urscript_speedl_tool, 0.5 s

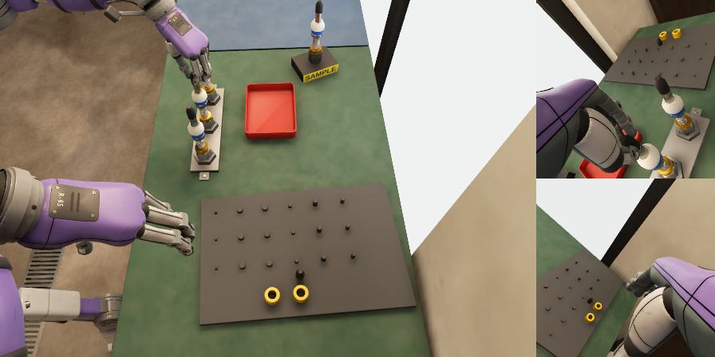R -175 425 175, 0 100 0, 98 0 18, 96, tips 15 -12 123, 21 106 124, 4 106 125, -13 107 122. L -188 615 632, 1 100 0, -82 1 57, 10, tips 16 -33 124, 23 -59 125, 7 -58 125, -10 -42 56. Base. Camera 806, -3 86 51, 100 4 0

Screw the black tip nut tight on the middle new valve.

speedl(in_tool([0.000, 0.000, 0.000, 0.00, 0.00, 0.00]), a=5) # right
rq_move(0) # right
set_thumb([0.000, 0.000, 0.000]) # right
set_index([0.000, 0.000, 0.000]) # right
set_middle([0.000, 0.000, 0.000]) # right
set_ring([0.000, 0.000, 0.000]) # right
speedl(in_tool([0.002, 0.001, 0.001, -0.01, 0.01, -0.20]), a=5) # left
rq_move(226) # left
set_thumb([0.004, 0.021, 0.006]) # left
set_index([0.001, -0.010, 0.004]) # left
set_middle([0.001, -0.012, 0.005]) # left
set_ring([0.000, 0.001, 0.000]) # left
set_base([0.000, 0.000, 0.000])
